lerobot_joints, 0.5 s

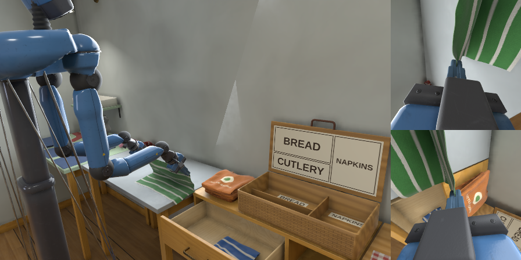R joints -3 -6 101 -6 -57 -85, 537 -213 928, 62 -5 -79, 79 1 62, 2. L joints -11 -5 100 -8 -57 -77, 535 156 925, 62 0 -79, -79 0 -62, 2. Torso joints 814. Base. Camera -356 -1269 1547, 66 71 -27, 72 -69 -7
{"right_j1.pos": -2.7, "right_j2.pos": -5.9, "right_j3.pos": 100.7, "right_j4.pos": -5.6, "right_j5.pos": -57.0, "right_j6.pos": -85.3, "right_grip.pos": 2, "left_j1.pos": -10.9, "left_j2.pos": -5.3, "left_j3.pos": 99.8, "left_j4.pos": -8.3, "left_j5.pos": -57.2, "left_j6.pos": -76.7, "left_grip.pos": 2, "t1.pos": 814.2, "forward.pos": 0.0, "left.pos": 0.0, "turn_left.pos": 0.0}

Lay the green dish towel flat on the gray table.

{"right_j1.pos": -2.9, "right_j2.pos": -14.8, "right_j3.pos": 99.6, "right_j4.pos": -7.6, "right_j5.pos": -39.3, "right_j6.pos": -82.2, "right_grip.pos": 1, "left_j1.pos": -13.7, "left_j2.pos": -13.9, "left_j3.pos": 98.5, "left_j4.pos": -15.8, "left_j5.pos": -40.8, "left_j6.pos": -68.5, "left_grip.pos": 0, "t1.pos": 814.2, "forward.pos": 0.0, "left.pos": 0.0, "turn_left.pos": 0.0}
